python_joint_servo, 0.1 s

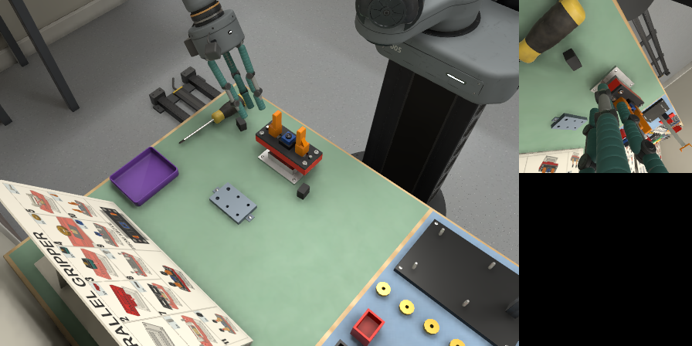R joints 12 53 48 104 -2 69 -5, 380 -219 100, 2 53 -85, -100 3 -1, 34. Torso joints 753. Base. Camera 840 278 809, -40 -41 -82, -69 73 -3
arm.servo_j([0.208, 0.926, 0.831, 1.812, -0.042, 1.201, -0.086])
arm.gripper.move(0.034)
torso.move(0.753)
base.move(0.000, 0.000, 0.000)

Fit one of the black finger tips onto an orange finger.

arm.servo_j([0.082, 1.036, 0.766, 1.894, -0.021, 0.984, 0.266])
